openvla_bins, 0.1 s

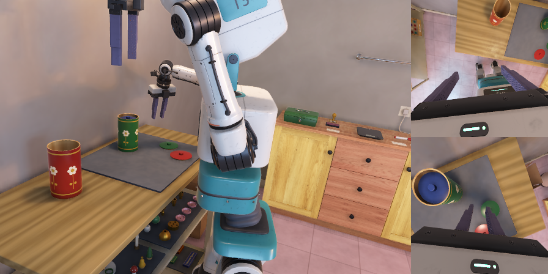R -242 -108 1650, -23 84 50, 80 -14 59, 37. L -215 -213 867, -9 93 35, 6 -34 94, 128. Base. Camera 676, 9 -93 -35

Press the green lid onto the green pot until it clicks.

137 142 137 129 128 129 73 128 128 128 128 128 128 255 128 128 128
